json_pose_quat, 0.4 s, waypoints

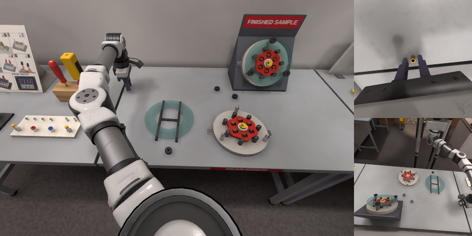R 877 278 25, 0 0 -100, -99 -12 0, 25. Base. Head 3 50. Camera 247 4 549, 64 3 -77, 5 -100 0
{"arm": {"position": [0.877, 0.278, 0.025], "rotation": [0.002, 0.748, -0.663, 0.000], "gripper": 0.025}, "base": [0.000, 0.000, 0.000], "head": [0.046, 0.879]}

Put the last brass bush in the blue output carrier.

{"arm": {"position": [0.877, 0.278, 0.029], "rotation": [0.003, 0.750, -0.661, 0.000], "gripper": 0.000}, "base": [0.000, 0.000, 0.001], "head": [0.041, 0.878]}
